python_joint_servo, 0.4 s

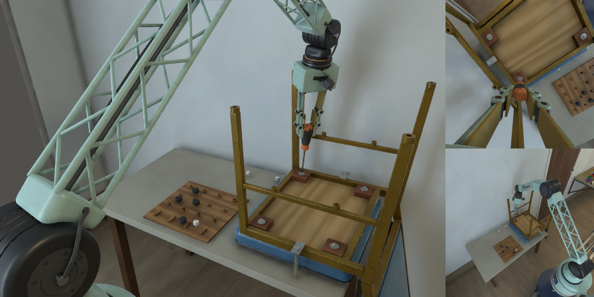R joints 54 46 79 10 51 120, 615 -732 287, 15 2 -99, 0 100 2, 32. Torso joints 46. Base. Camera -447 -189 803, 87 -20 -44, -25 -97 -6
arm.servo_j([0.944, 0.803, 1.374, 0.169, 0.896, 2.093])
arm.gripper.move(0.032)
torso.move(0.046)
base.move(0.000, 0.000, 0.000)

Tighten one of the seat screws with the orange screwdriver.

arm.servo_j([0.944, 0.803, 1.368, 0.168, 0.916, 1.658])
arm.gripper.move(0.000)
